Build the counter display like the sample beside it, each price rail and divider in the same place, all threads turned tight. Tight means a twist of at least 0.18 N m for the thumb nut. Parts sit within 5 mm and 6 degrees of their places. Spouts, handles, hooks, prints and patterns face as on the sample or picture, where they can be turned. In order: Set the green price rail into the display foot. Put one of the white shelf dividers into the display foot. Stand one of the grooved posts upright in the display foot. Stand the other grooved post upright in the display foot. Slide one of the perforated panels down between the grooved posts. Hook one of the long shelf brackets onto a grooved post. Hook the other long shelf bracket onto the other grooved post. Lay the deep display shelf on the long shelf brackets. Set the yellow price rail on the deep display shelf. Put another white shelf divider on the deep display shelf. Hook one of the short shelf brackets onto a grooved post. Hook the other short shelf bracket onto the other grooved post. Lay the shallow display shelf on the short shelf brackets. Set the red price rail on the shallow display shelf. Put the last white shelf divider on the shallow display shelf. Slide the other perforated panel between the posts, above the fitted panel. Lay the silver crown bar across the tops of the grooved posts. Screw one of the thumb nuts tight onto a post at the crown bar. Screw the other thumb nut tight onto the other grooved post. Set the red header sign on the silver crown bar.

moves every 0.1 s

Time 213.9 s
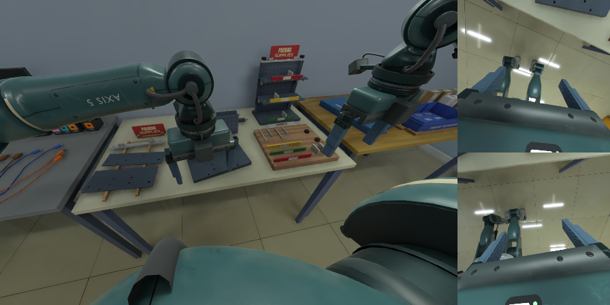C543 R570556314500600500595500531110e626512265 L489572309501600500595499531110e417525287 E481543

hold
E510499
E534498
E560496
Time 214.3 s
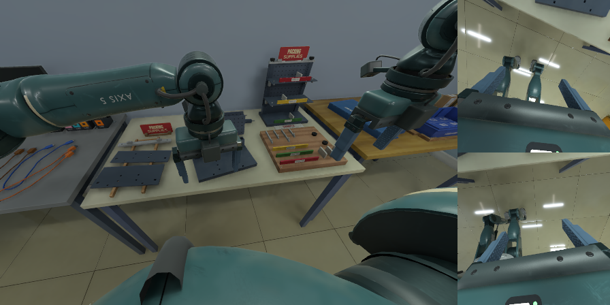C543 R577556308500600500597500524110e628512255 L495572309501600500597499524110e422525293 E485543

E573496
E563496
hold
hold
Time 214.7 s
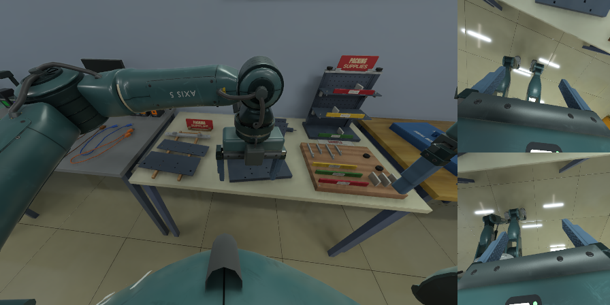C542 R594556287500600500600500499110e631513223 L515572308501600500600499499110e440525311 E499542

hold
hold
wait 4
R498500500500500501500
R494501501500501503500e500499500
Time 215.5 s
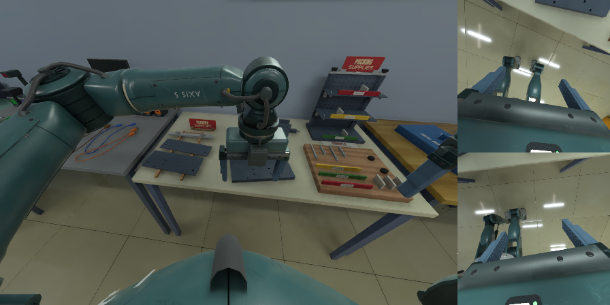C542 R594556286499600500600501498110e631513221 L516572308501600500600499498110e441525311 E500542

R489501501500503506500e499498499
R483502501500504508500e499497499
R479501502501505511500e499498498
R475500503500506513500e499496498
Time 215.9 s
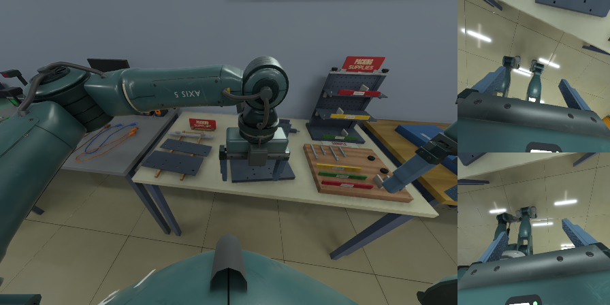C542 R586557287485599501599515492110e630512221 L516572308501600500600499498110e441525311 E500542

R470499503500508516500e498496499
R466497504499511518500e498495498
R464493506498513520500e498494498
R462490508497515523500e497493498
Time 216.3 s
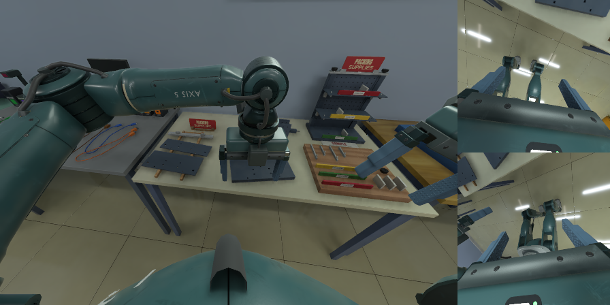C542 R571555290459591505588541475110e629509221 L516572308501600500600499498110e441525311 E500542

R461486510497518525500e496493497
R462481514495522526500e497493497
R465477518493524527500e497493498
R469475523491527528500e496492498
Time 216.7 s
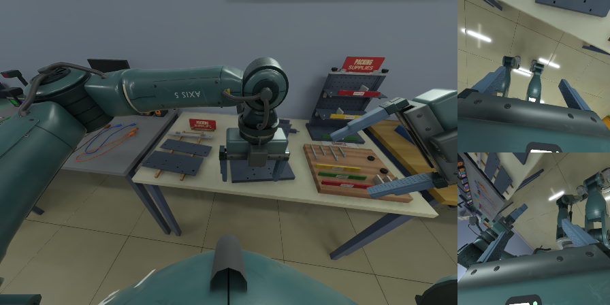C542 R555547297431570518553566447110e628506220 L516573308501600500600499498110e441525311 E500542

R475473529489530529500e496492498
R484472534488533530500e495492498
R495474539486536530500e495491497
R506478543484538530500e495491498
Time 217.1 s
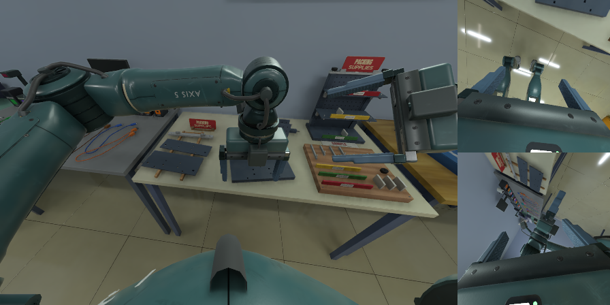C542 R550535312422542546489563423110e625502220 L516573308501600500600499498110e441525311 E500542

R518484545482540530500e495491499
R530492544481543529500e494490499
R542501541479545528500e494490499
R550505535478546530500
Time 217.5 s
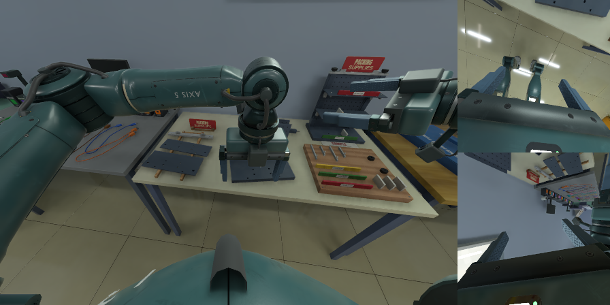C542 R565533330448530580422521441110e623497220 L516573308501600500600499498110e441525311 E500542

R554501529479547536500
R554497521481548543500e501503497
R552498512482547547500e505509497
R548504502483546548500e505509498
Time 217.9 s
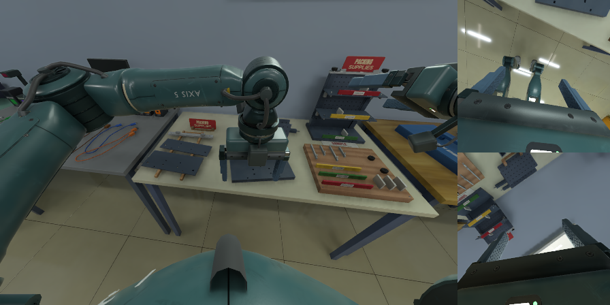C542 R588532337489534593412453507110e622497218 L516572308501600500600499498110e441525311 E500542

R543511493483544546500e504507498
R536517484483543544500e504507498
R531522476483543542500e503506498
R529525470483544539500e503506498
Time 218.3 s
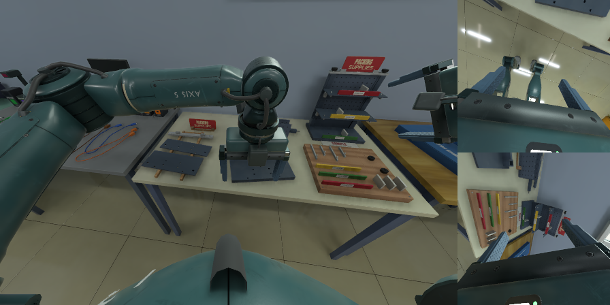C542 R603540329516559579482423561110e624500217 L516572308501600500600499498110e441525311 E500542

R530525467484545536500e503506497
R529524464485544532500e502506496
R525522463485542529500e502506495
R519518462486540526500e501505495
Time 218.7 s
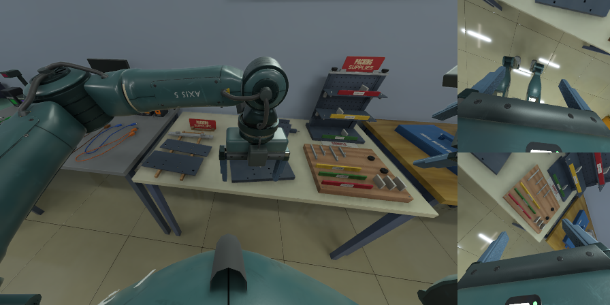C542 R614551313523584550558447562110e625503215 L516573308501600500600499498110e441525311 E500542

R513515463486538522500e502505496
R507512464486534519500e502505497
R503510467487530516500e502505497
R500507470488527514500e501504498
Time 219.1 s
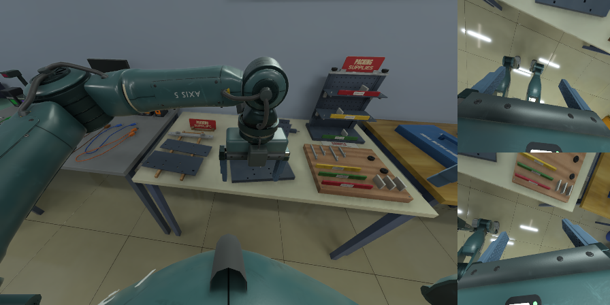C542 R616556298515596522593479531110e626505213 L516573308501600500600499498110e441525311 E500542

R499504473488523512500e501504498
R498502477489519510500e501504499
R497501481491516508500e501503499
R497500484492513506500e501502499
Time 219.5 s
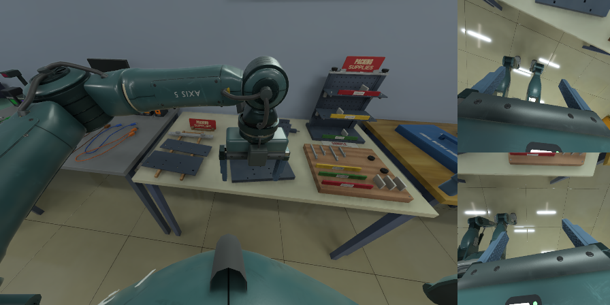C542 R615557289503600505600496506110e626507212 L516572308501600500600499498110e441525311 E500542

R498499488494509504500e501502500
R498499492496506502500e501502500
R499500496498503501500
hold
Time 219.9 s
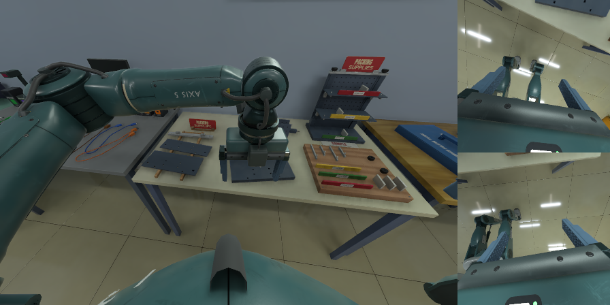C542 R614556286500600500600500498110e626508212 L516573308501600500600499498110e441525311 E500542

hold
R500500500500500500500
hold
L501500498498498499500
L503500494496496497500e497501500
L505500491493494495500e494501500
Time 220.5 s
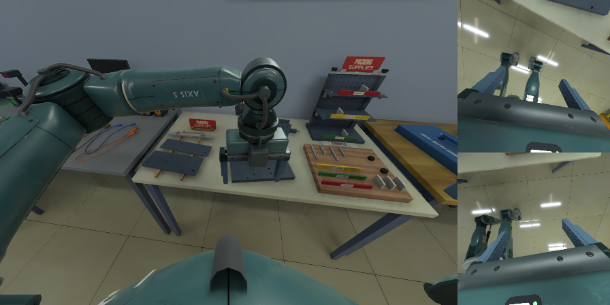C542 R614557286500600500600500498110e626508212 L517573306504600496600496502110e440526311 E500542

L506499488491492493500e491499499
L508497485488489492500e490501499
L510494482485486490500e489502499
L513491480481483489500e488503499
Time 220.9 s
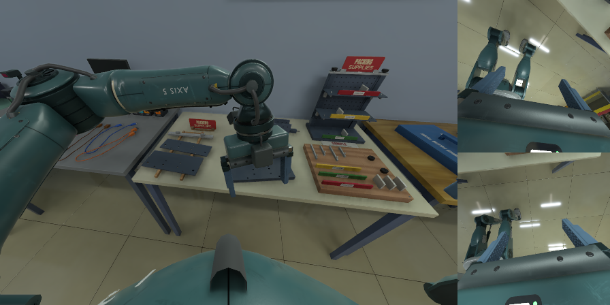C542 R614556286500600500600500498110e626508212 L521571299519596478596486522110e436526311 E500542

L514487480478481489500e484502498
L516481480475478488500e484504498
L518474482472475488500e481504497
L519468486469472489500e480503496
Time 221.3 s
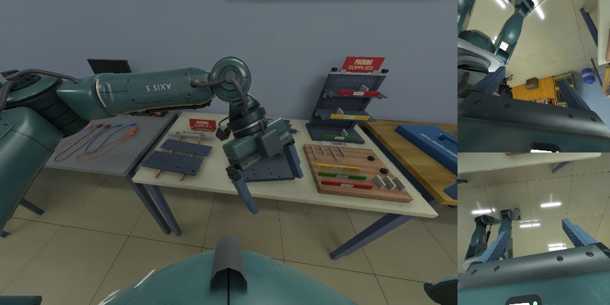C542 R614557286500600500600500498110e627508212 L528561291546576454579488560110e429527310 E500542

L519462493465470489500e480503495
L518455501461469490500e477504494
L515451511457467490500e477505493
L512448523454466491500e476505492
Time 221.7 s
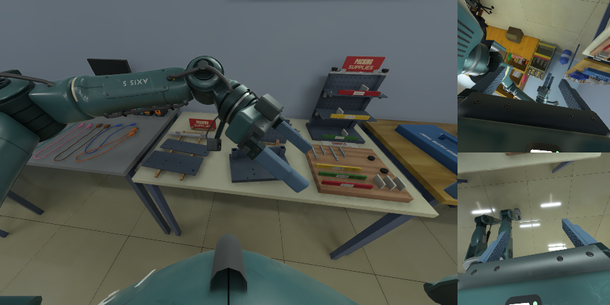C542 R614556286500600500600500498110e626508212 L535541293578537450543527586110e420528308 E500542

L506449536451466492500e476506491
L499453548447466492500e476506490
L491460559445466491500e476507489
L482470568443466490500e474507487
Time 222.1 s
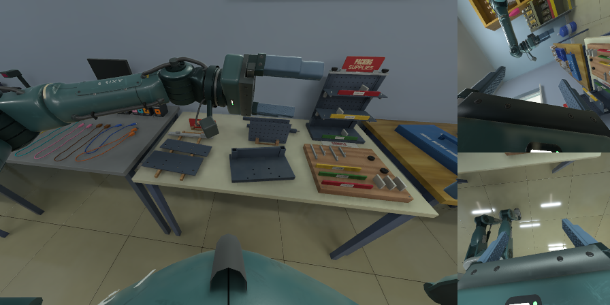C542 R614556286500600500600500498110e626508212 L534522316599498484510585552110e409530304 E500542

L473481574441467490500
L464492578441467489500
L457503579444466488500
L452513574447466487500
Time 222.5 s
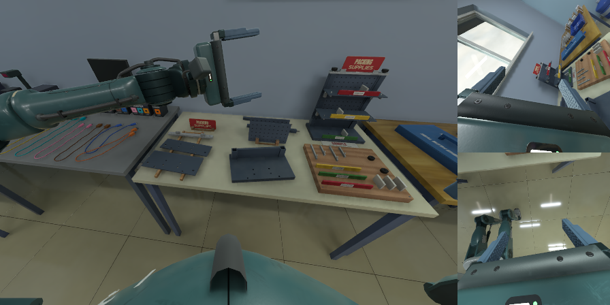C542 R614556286500600500600500498110e627508212 L518521350592493539519595474110e400531298 E500542

L448520566451467488500e488502491
L446526556455468489500e491502493
L446532544457470490500e493500494
L447536532459471491500e493499494
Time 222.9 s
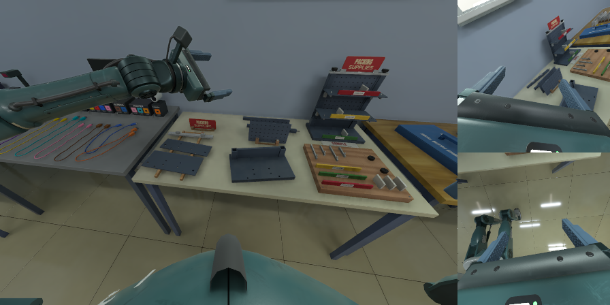C542 R614556286500600500600500498110e627508212 L495533372565521573553556436110e395532295 E500542

L450537518461473492500e493498494
L453537506463475493500e495497495
L458537497464477494500e496499496
L462534489467479495500
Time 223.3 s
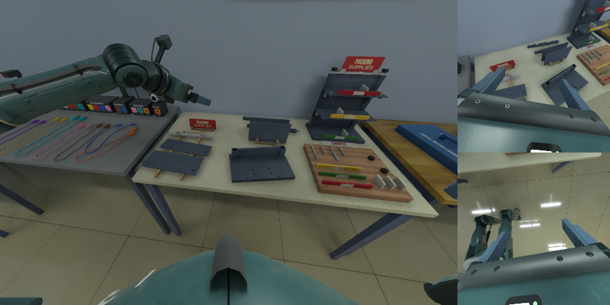C542 R614556286500600500600500498110e627508212 L475549374542557570580514441110e392531292 E500542

L468529483470482495500
R500500500 L473525479472484496500
L477520478475486498500
L480516478478488499500
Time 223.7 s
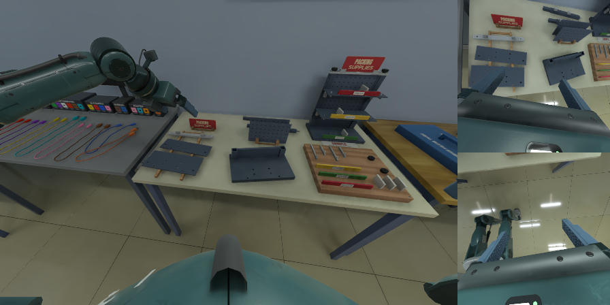C542 R614556286500600500600500498110e627508212 L464559365531581551592490461110e390531290 E500542

L484513478481490499500
L488510480484492499500
L491506484487494499500
L493504488490496500500
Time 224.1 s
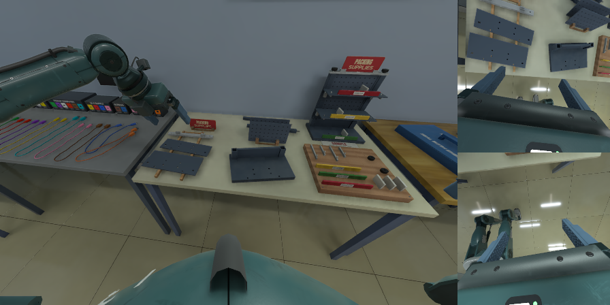C542 R614556286500600500600500498110e627508212 L458563357527590535595481475110e389531289 E500542

L495503492493498500500
L498501496
L499500498499499500500
hold
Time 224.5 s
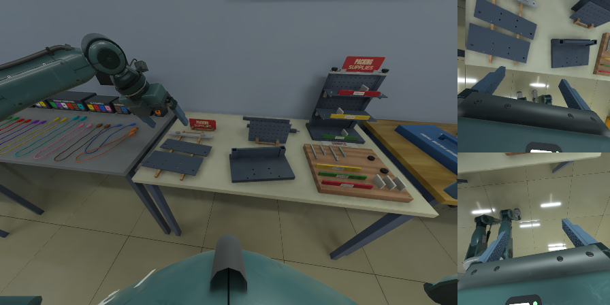C542 R614556286500600500600500498110e627508212 L457563355526592531595480478110e389530289 E500542

hold
R502506506500497500460
R503513512500493501460
R505521520501489502460
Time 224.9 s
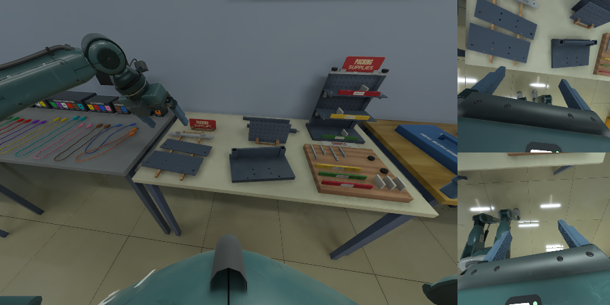C542 R615560289499600500600501505090e628510214 L457563355526591531595480478110e389530289 E500542

R507527526502485503460
R507532531502482504460
R507534535503480504460
R507534537504478504460
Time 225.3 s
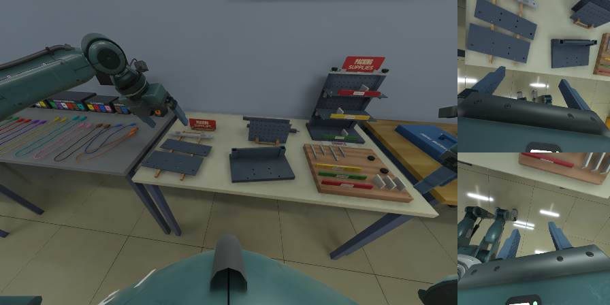C542 R619574303493600503594505533054e634521225 L457563355526591531595480478110e389530289 E500542

R506534538504476503500
R506533539503475501500
R506532540503475500500
R506530541503476499500
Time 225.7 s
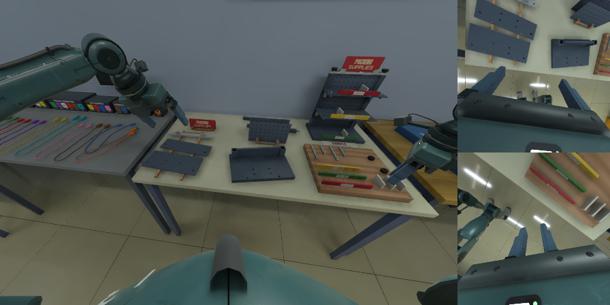C542 R621589319490599503576506565028e635548242 L457563355526591531595480478110e389530289 E500542

R505529541503476497500
R505528542502476496500
R505528542501476496500
R506528542501477495500
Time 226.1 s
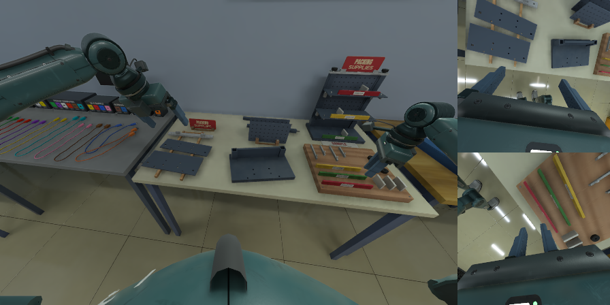C542 R624603337493600501548502588028e627562260 L457563355526591531596480478110e389530289 E500542

R506527542501478495500
R505525538500480496500
R505522532500483496500
R504516523501487497500
